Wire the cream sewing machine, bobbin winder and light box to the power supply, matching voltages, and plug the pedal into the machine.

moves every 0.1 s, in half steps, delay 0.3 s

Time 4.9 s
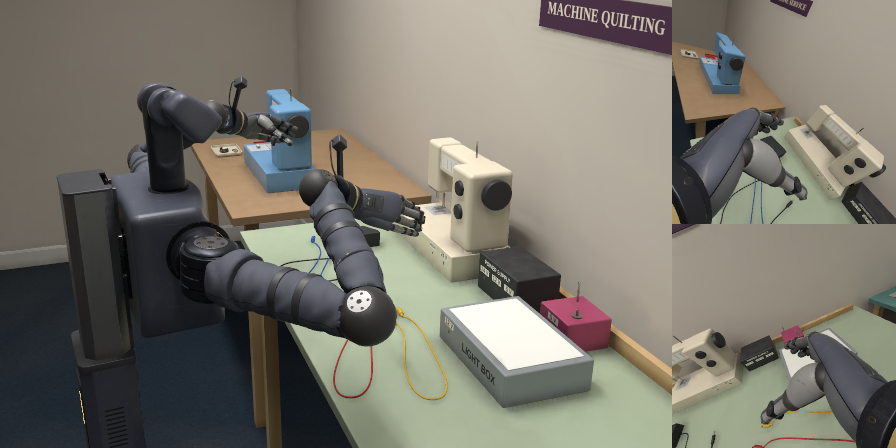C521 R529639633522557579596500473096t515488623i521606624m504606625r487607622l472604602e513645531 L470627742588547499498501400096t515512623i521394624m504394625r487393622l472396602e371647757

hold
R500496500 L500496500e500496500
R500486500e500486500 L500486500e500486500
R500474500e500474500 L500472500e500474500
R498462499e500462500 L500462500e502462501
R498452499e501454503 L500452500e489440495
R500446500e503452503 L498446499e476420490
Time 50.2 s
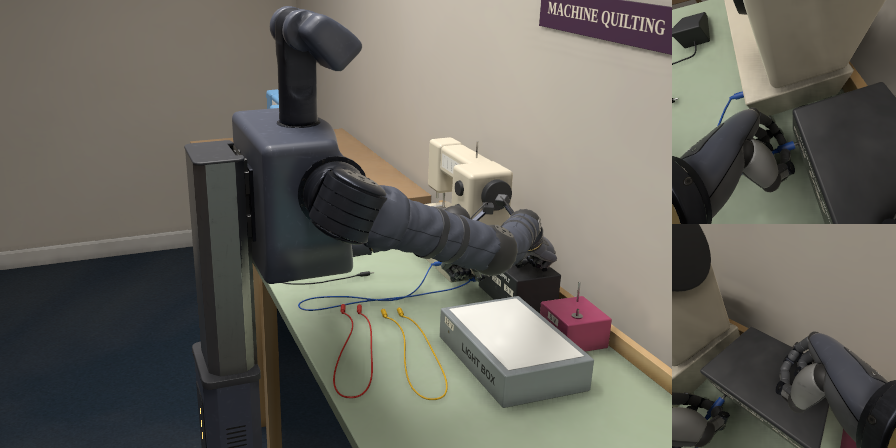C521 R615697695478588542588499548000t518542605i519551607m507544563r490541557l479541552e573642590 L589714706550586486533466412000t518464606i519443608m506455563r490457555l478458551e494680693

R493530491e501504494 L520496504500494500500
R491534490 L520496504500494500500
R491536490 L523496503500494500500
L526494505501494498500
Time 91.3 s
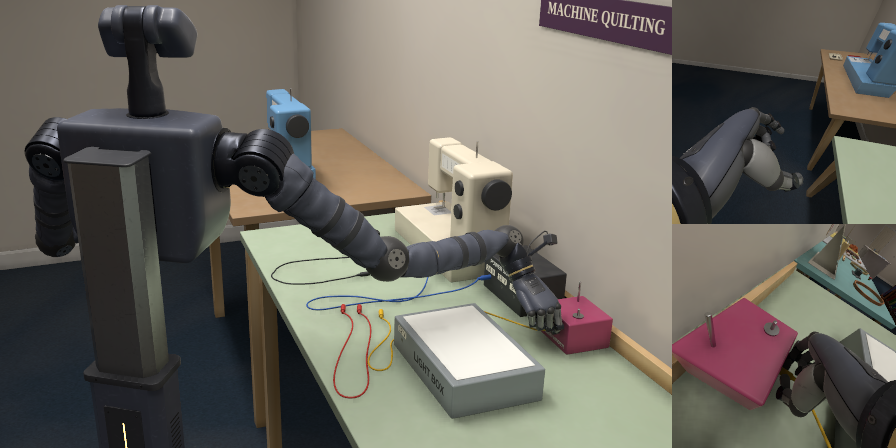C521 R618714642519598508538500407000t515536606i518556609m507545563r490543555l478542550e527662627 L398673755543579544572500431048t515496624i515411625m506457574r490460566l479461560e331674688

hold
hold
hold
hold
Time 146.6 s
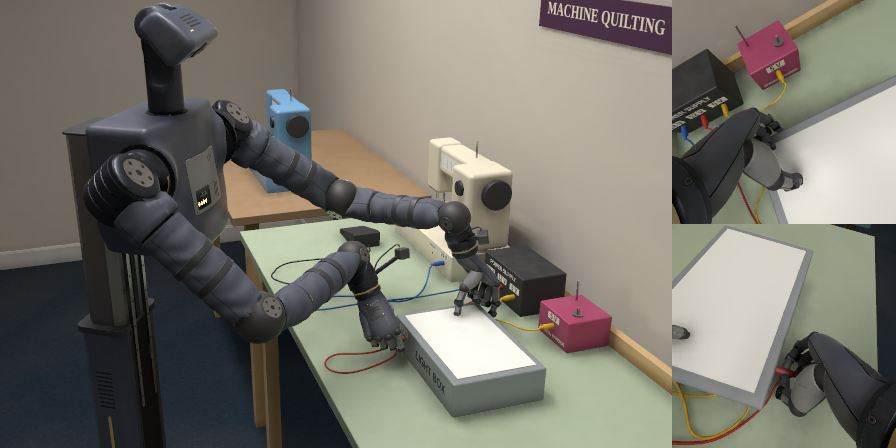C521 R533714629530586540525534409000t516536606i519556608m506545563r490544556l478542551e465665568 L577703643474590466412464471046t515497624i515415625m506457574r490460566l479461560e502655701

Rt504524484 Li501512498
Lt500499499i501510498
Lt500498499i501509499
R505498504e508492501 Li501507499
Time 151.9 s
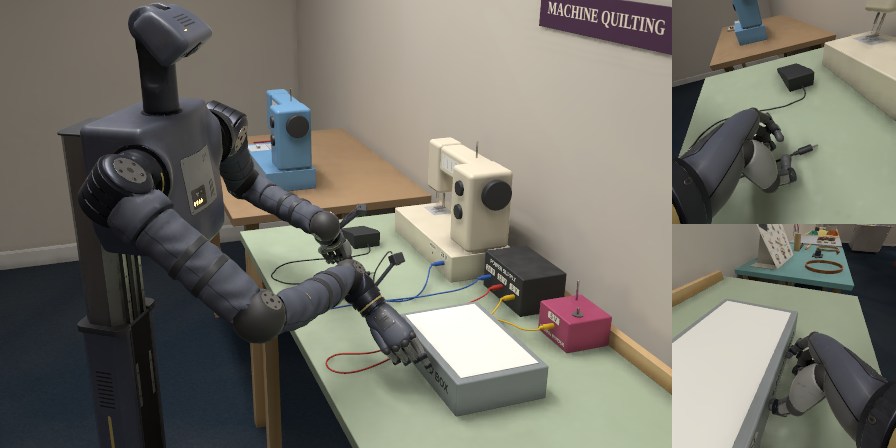C521 R545708607553583517531500405048t509504623i512590624m506543574r490540566l479539559e469658556 L509712729545588515531500405012t517472606i518434608m507456575r490460566l479461559e438660750

R559502525t515499501i507496501e520482539
R554502521t517498501 L506504501
R542502518t518498502i507495502
Rt520498501i508494502
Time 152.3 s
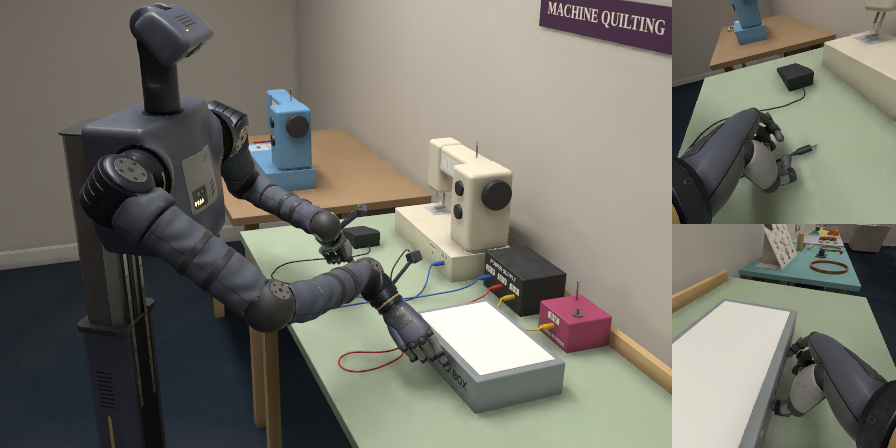C521 R554708609553583517531500405048t506505623i512593624m506543574r490540566l479539559e472657563 L510712729545588515531500405012t517472606i518434608m507456575r490460566l479461559e438660750

Rt521499501
Rt521499500i508494501
Rt521500500i507494501
Rt520500499
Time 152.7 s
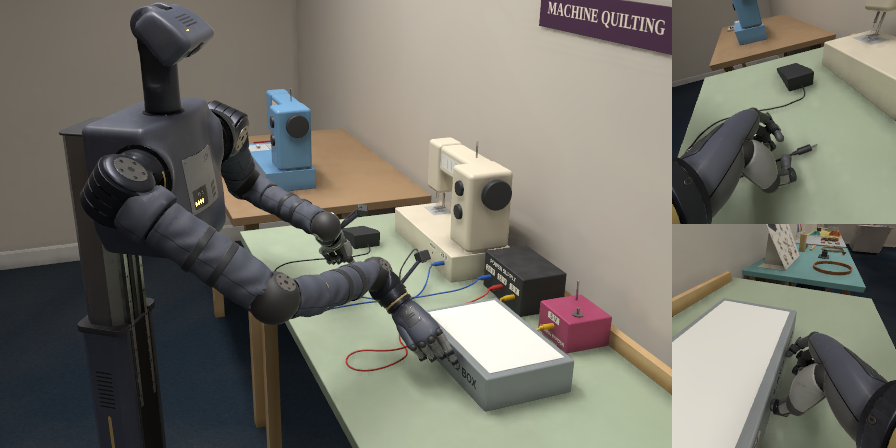C521 R558709610553583517531500405048t509504624i514592624m506543574r490540566l479539559e474655567 L510712729545588515531500405012t517472606i518434608m507456575r490460566l479461559e438660749

Rt520501499i504494501
hold
Ri503494501
R510492507t516501500i501494501
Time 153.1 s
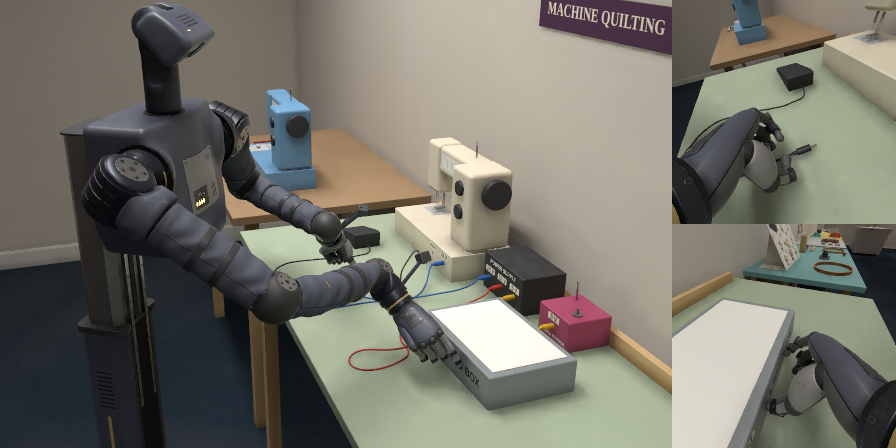C521 R558709611554583517531499405049t514503624i518591625m506543574r490540566l479539559e474655567 L510713729545588515531500405012t517472606i518434608m507456575r490460566l479461559e438660749

Rt514502500i500494501
Rt511502500
Rt510503500i499496500
Rt509503500i499497500
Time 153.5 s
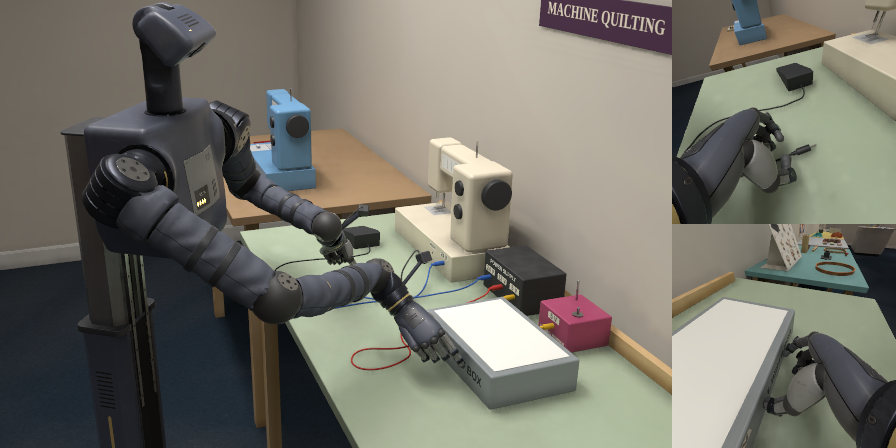C521 R559709611554583518532499405049t518502624i519589625m506543574r490540566l479539559e474655568 L510713730545588515531500405012t517472606i518434608m507456575r490460566l479461559e438660749

Rt508504500i500498500
Rt506504500i499500500
Rt505504500i499501499
Rt504504500i498502499
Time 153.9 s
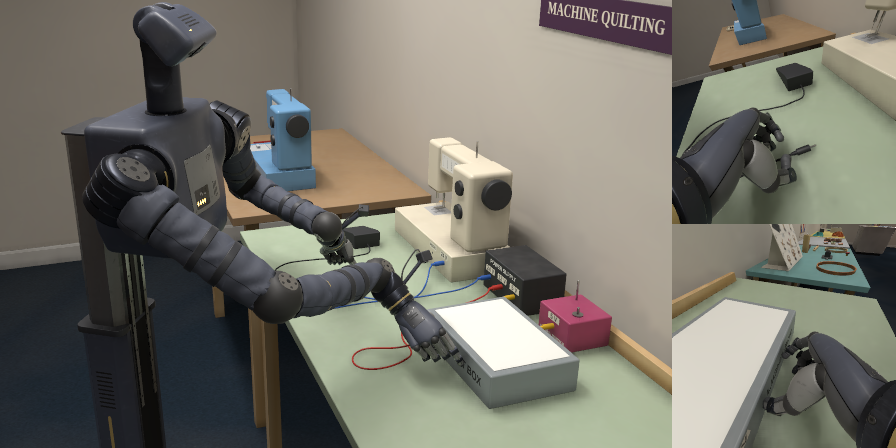C521 R559709612554582518533499406047t518502624i518586626m506543574r490540566l479539559e474655568 L510713730545588515531500405012t517472606i518434608m507456575r490460566l479461559e438660750

R497496497t503504500i498503499 L508504501e499508493
R483498493t502503501i498503500 L519510506e496520483
R471496487 L527516507e496530474
R463490484500498500500t496499500i500501500 L530520511e497532471
R464472478501492498500t495498500 L528522510e499528471
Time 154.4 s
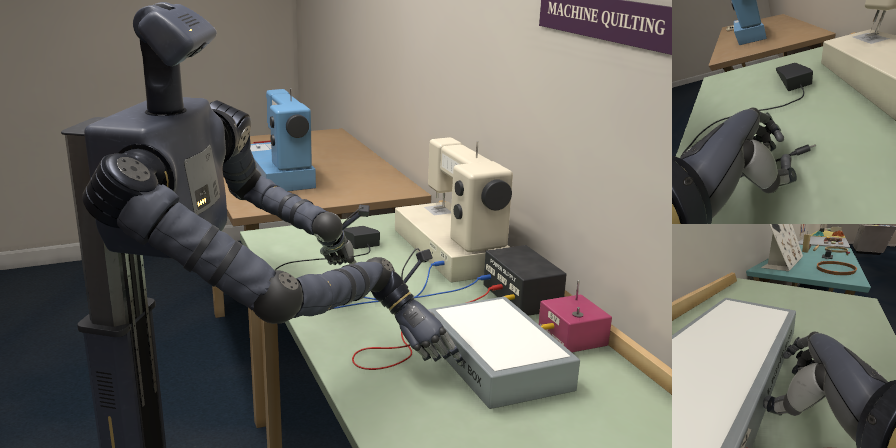C521 R559709612554582518533500405046t519505624i516587625m506543574r490540566l479539559e474655567 L511713730545588515531500405012t517472606i518434608m507456575r490460566l479461559e438661749

R464452472501488498500 L517524505e497522477
R464436467502484496500 L506522502e492518479
R463432465503482497500t499499499 L500518500e490516483
R463430465503482497500 L498516499e493512486
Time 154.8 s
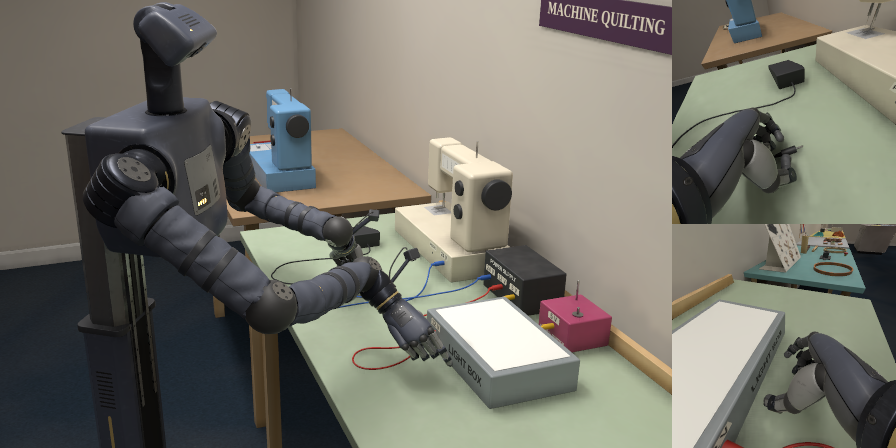C521 R551704608554581521536500407046t517505624i515589625m506543574r490540566l479539559e471655554 L518718732544588515531500405012t517472606i518434608m507456575r490460566l479461559e438668742

R465432465502482496500 L498514499
R471440470501484498500 L500510500t500495500i500505500
R478460480501490498500
R489476491501494498500
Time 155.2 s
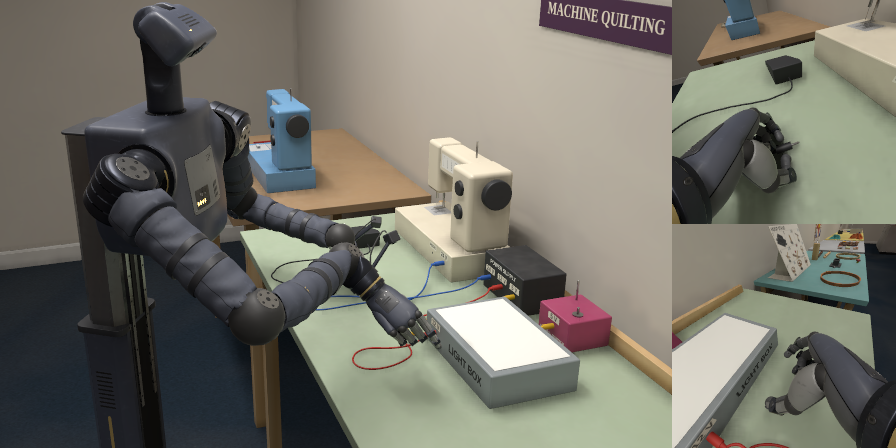C521 R544691601553580528546501411047t515504624i515589625m506543574r490540566l479539559e467651541 L518722732544588515531500405012t517472606i518434608m507456575r490460566l479461559e436671739

R499490497 Lt500498500i501505500
hold
Lt499498501i500504501
Lt499497501i499499501
